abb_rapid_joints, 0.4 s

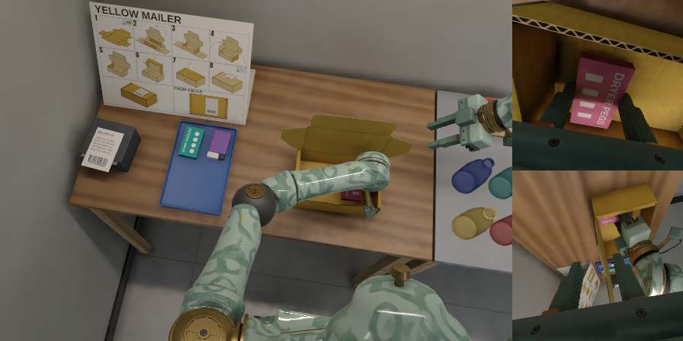R joints 81 34 -61 62 136 -104 -34, 601 -178 230, -3 62 -79, -100 -4 1, 38. L joints 72 -1 -89 63 82 -92 98, 532 -37 24, 21 2 -98, -4 100 1, 54. Torso joints 320. Base. Camera 87 168 1179, 36 5 -93, 15 -99 1
T_ROB_R: MoveAbsJ [80.7,33.6,-60.5,62.5,136.1,-104.0,-34.2], vmax, fine, tool0;
T_ROB_R: g_MoveTo 38.4;
T_ROB_L: MoveAbsJ [72.3,-1.2,-88.5,63.4,81.8,-91.9,98.1], vmax, fine, tool0;
T_ROB_L: g_MoveTo 53.8;
Set_torso [320.4];
Set_base [0.0,0.0,0.0];

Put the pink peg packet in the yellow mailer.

T_ROB_R: MoveAbsJ [80.7,33.6,-60.5,62.3,136.1,-104.0,-34.3], vmax, fine, tool0;
T_ROB_L: MoveAbsJ [71.6,-1.2,-88.5,62.4,80.8,-90.5,96.8], vmax, fine, tool0;
T_ROB_L: g_MoveTo 51.5;
